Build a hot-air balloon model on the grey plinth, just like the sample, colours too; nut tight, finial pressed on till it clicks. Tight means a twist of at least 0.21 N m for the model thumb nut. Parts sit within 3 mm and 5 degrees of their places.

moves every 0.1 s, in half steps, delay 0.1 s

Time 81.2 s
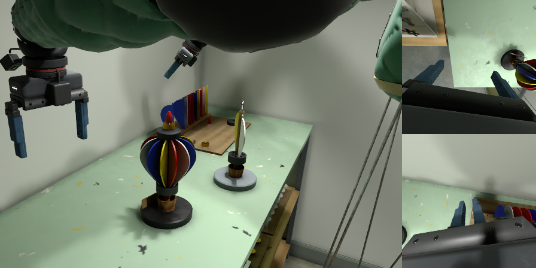C521 R473573581442581511506491599017e589434599 L438570400500600500560500580110e511493298

R520534613502522470500e497558514
R526538607498522468500e518596537
R532546608490526462500e539640554
R542554606482528457500e537672548
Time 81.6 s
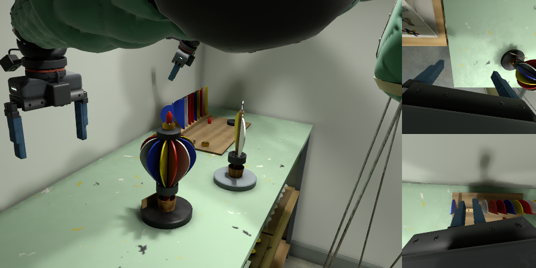C521 R476580604462590521519486597017e592445604 L438570400501600500560500580110e511493298

R545558594471526453500e519680523 Le499536510
R542558572468524456500e483652489
R532552540472518465500
R517538513481510479500
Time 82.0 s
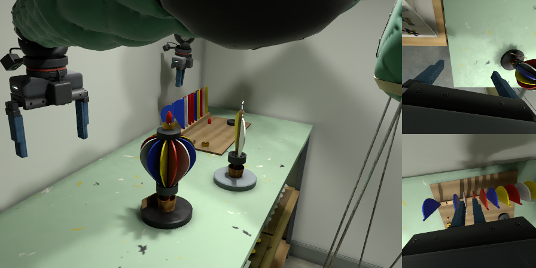C521 R484592624497600507534495594017e598476612 L438570401500600500560500580110e511493298

R510520499489504491500
R506506498
hold
hold
